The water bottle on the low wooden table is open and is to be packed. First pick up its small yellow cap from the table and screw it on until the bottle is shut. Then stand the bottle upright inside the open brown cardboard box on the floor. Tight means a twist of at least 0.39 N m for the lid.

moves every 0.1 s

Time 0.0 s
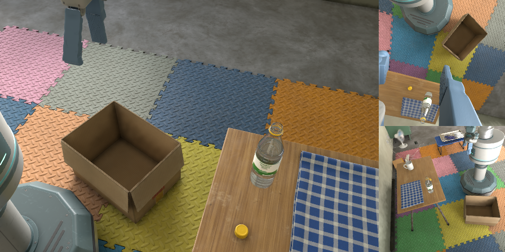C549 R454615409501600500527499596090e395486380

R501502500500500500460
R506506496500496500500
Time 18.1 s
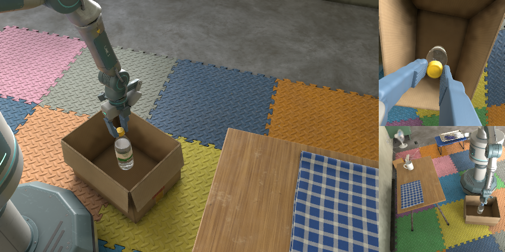C549 R442760471500600501570499571030e425606446

R501547500501495500500
R501537501501495500500
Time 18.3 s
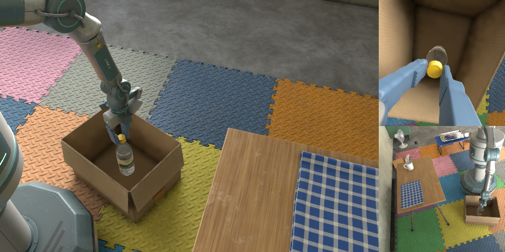C549 R442769471500600501567499574030e423617443

R501527500500495500500
R501515501
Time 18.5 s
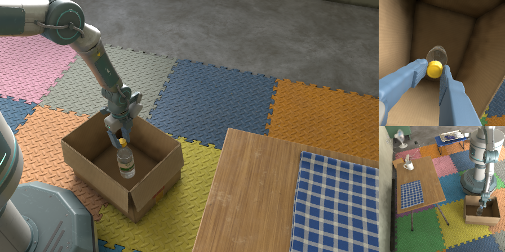C549 R442774471500600501565499576030e421624441

hold
hold
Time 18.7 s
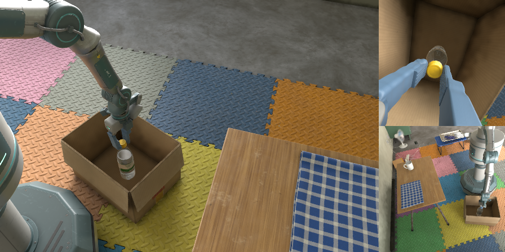C549 R442774471500600501565499576030e421626440

hold
hold
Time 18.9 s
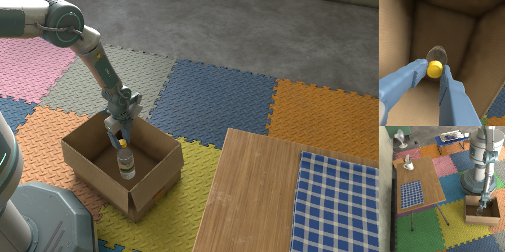C549 R442774471500600501565499576030e421626440

hold
R501503501
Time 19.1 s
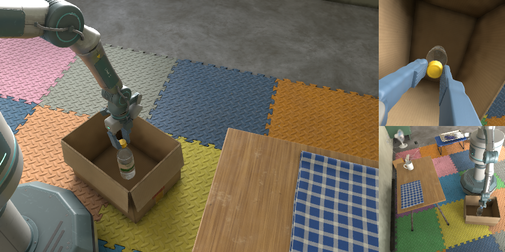C549 R442774471500600501565499576030e421625440

R501506501
R501507501
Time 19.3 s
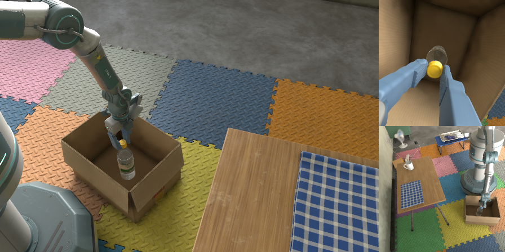C549 R442775471500600501565499576030e420627440

R501507501
R500507500
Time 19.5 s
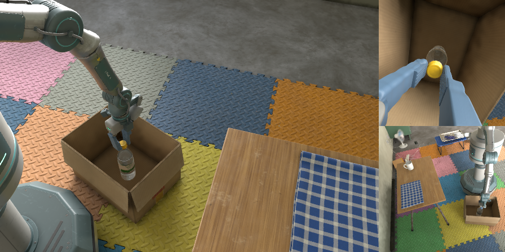C549 R442776471500600501565499576030e420628439

R500506500
R501506501
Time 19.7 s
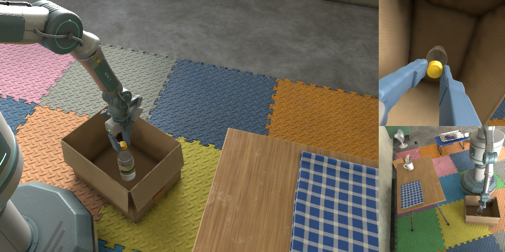C549 R442777471500600501565499576030e419629439

R501507501
R501507501
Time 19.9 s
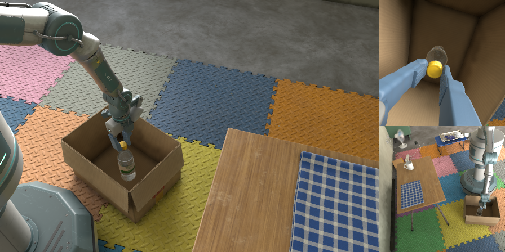C549 R442777471500600501565499576030e419630438

R500501500
hold
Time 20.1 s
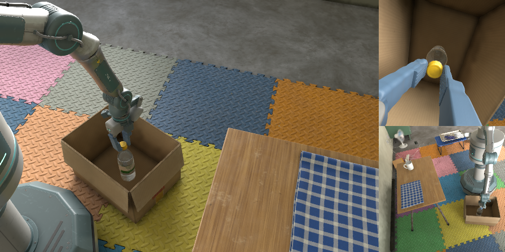C549 R442777471500600501565499576030e419630438

hold
hold
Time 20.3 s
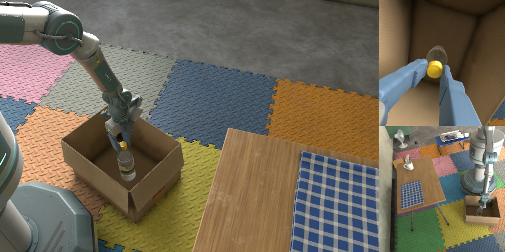C549 R442777471500600501565499576030e419630439

hold
hold
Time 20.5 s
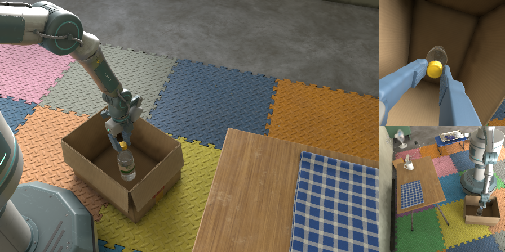C549 R442777471500600501565499576030e419630439

R501503501500499500525
hold
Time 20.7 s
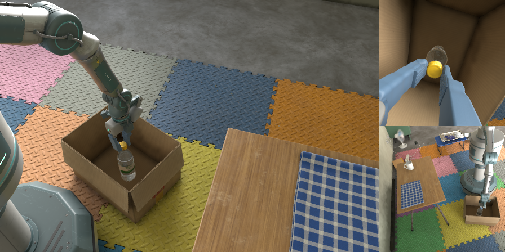C549 R442777471501600501564499577033e419630439

R500503501500500500500
R499505499
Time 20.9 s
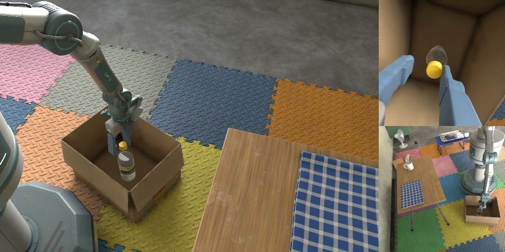C549 R442777471501600501564499577055e419630439

hold
hold
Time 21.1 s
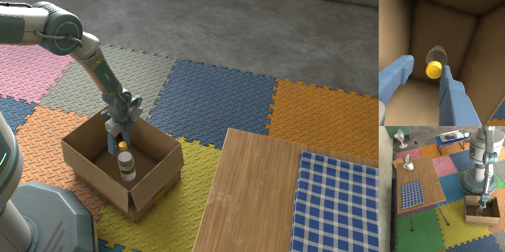C549 R442778471501600501564499576055e419630439

R502502501
R503501503
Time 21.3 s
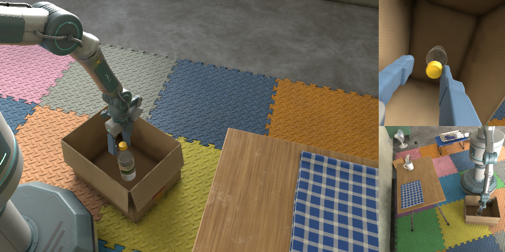C549 R442778471501600501564499576055e419630439

R503498504
R502492503
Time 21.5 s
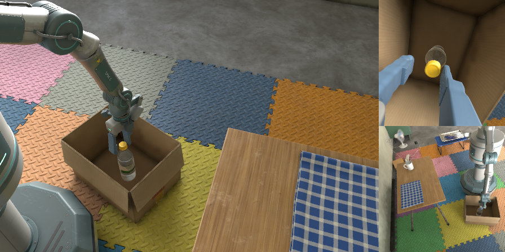C549 R443776472501600501564499576055e419630439

R502482502
R502471502
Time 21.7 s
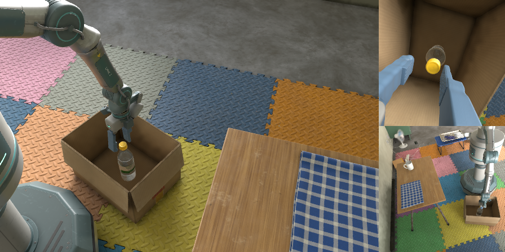C549 R443772472501600502564498576055e421625441

R501460501
R501452501
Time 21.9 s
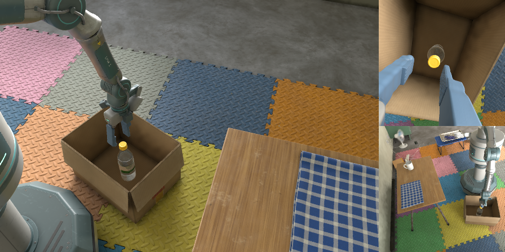C549 R443762472501600502564498576055e423615444

R501449501
R501452501
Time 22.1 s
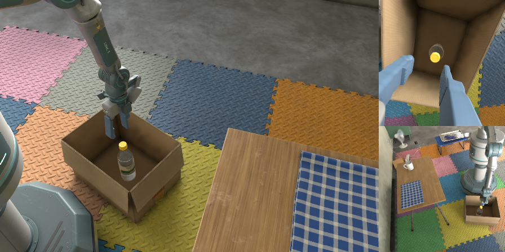C549 R443751472501600502564498576055e425603446

R500460500
R500471500
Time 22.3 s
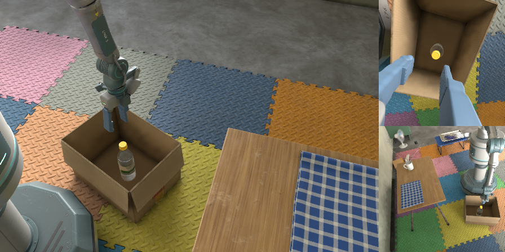C549 R443743472501600502564498576055e426593448

R500484500
R501495501
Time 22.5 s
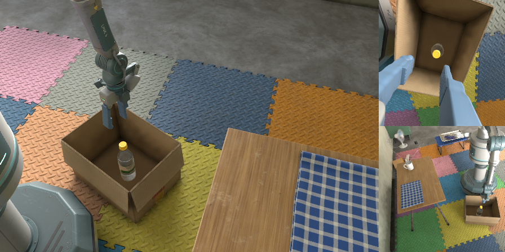C549 R443740472501600502564498576055e426589448

hold
R501502501
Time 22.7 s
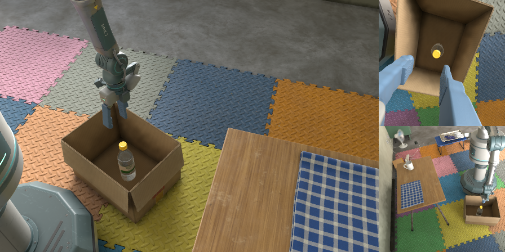C549 R443740472501600501564499576055e426589448

hold
hold
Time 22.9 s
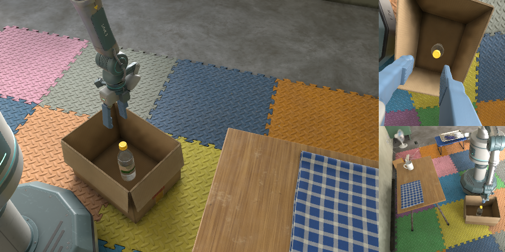C549 R443740472501600501564499576055e426589448

hold
hold
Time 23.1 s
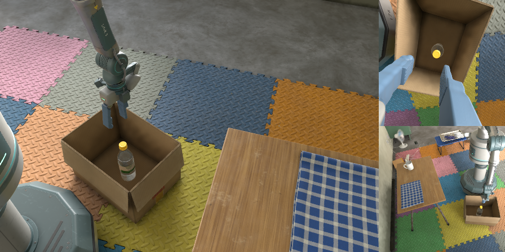C549 R443740472501600501564499576055e426589448

hold
hold
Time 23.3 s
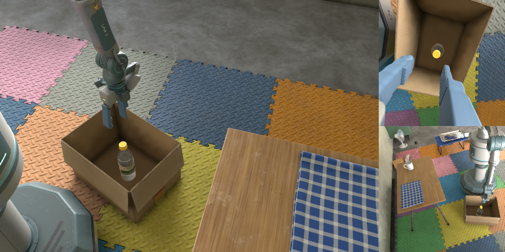C549 R443740472501600501564499576055e426589448

done
